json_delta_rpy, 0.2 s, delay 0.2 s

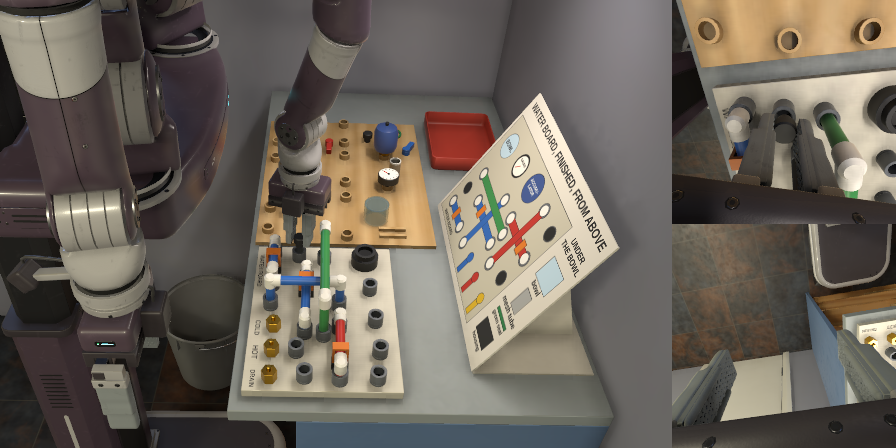R 94 -381 247, 0 0 -100, 0 100 0, 94. L 259 57 73, -1 0 -100, 96 -30 -1, 20. Base. Camera 278 -832 828, 4 77 -63, 100 -2 4

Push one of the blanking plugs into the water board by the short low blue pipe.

{"left": {"position": {"x": 0.2, "y": 0.2, "z": -4.8}, "grip": 0.00}}
